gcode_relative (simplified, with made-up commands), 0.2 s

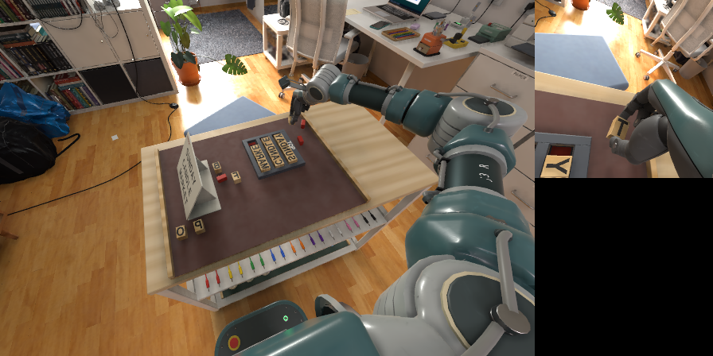R 669 -341 62, 7 19 -98, 94 -33 1, 14, tips 15 26 124, 15 66 125, 6 44 72, -10 40 64, -21 40 58. Base. Camera 121 -31 549, 54 -21 -81, -36 -93 0

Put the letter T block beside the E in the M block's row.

G91 G1 X-7.5 Y24.7 Z7.4 A0.2 B0.4 C-10.4 S0.3
M100 (thumb) 0.1 1.5 -0.2
M100 (middle) 0.1 0.1 -2.2
M100 (ring) 0.0 0.0 -2.3
M100 (little) 1.0 0.0 -1.4
